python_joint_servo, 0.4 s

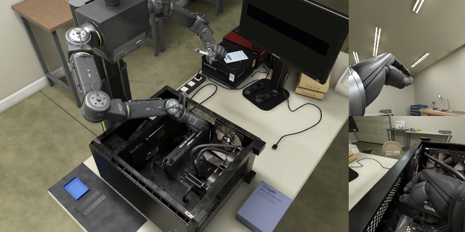R joints 73 33 -101 96 31 -32 109, 555 4 173, -3 61 -79, 100 0 -3, 6, tips 12 26 105, 13 52 106, 5 37 62, -8 34 55, -18 33 50. L joints 23 53 -39 114 45 30 40, 500 116 426, 42 -91 0, -35 -16 -92, 0, tips 12 -30 104, 13 -47 106, 5 -37 59, -8 -34 53, -18 -33 48. Torso joints 779. Base. Camera 1058 -730 1169, -46 50 -73, 75 66 -2
right.servo_j([1.266, 0.579, -1.771, 1.673, 0.543, -0.552, 1.900])
right.gripper.move(0.006)
right.move_thumb(0.012, 0.026, 0.105)
right.move_index(0.013, 0.052, 0.106)
right.move_middle(0.005, 0.037, 0.062)
right.move_ring(-0.008, 0.034, 0.055)
right.move_little(-0.018, 0.033, 0.050)
left.servo_j([0.409, 0.929, -0.688, 1.998, 0.783, 0.518, 0.696])
left.gripper.move(0.000)
left.move_thumb(0.012, -0.030, 0.104)
left.move_index(0.013, -0.047, 0.106)
left.move_middle(0.005, -0.037, 0.059)
left.move_ring(-0.008, -0.034, 0.053)
left.move_little(-0.018, -0.033, 0.048)
torso.move(0.779)
base.move(0.000, 0.000, 0.000)

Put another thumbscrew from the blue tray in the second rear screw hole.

right.servo_j([1.471, 0.723, -1.840, 1.820, 0.750, -0.549, 1.813])
right.move_thumb(0.012, 0.027, 0.105)
left.move_thumb(0.013, -0.033, 0.103)
left.move_index(0.014, -0.044, 0.104)
left.move_middle(0.005, -0.037, 0.060)
